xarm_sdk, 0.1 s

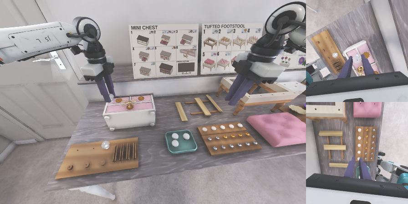R 471 -320 213, 1 0 -100, -100 0 -1, 17. L 527 203 185, -1 0 -100, 98 -17 -1, 35. Base. Head 0 42. Camera 154 0 488, 74 0 -67, 0 -100 0
right.set_servo_cartesian([471.0, -320.2, 212.5, -179.6, -0.1, -90.3])
right.set_gripper_position(116)
left.set_servo_cartesian([526.8, 203.0, 184.8, -179.3, -0.1, 80.0])
left.set_gripper_position(232)
base.move(0.0, 0.0, 0.0)
head.move(0.1, 42.1)

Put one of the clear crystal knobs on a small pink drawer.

right.set_servo_cartesian([470.9, -320.1, 212.6, -179.7, 0.0, -90.2])
left.set_servo_cartesian([562.1, 188.2, 187.2, -180.0, -0.1, 96.2])
left.set_gripper_position(166)
base.move(0.0, 0.1, 0.0)
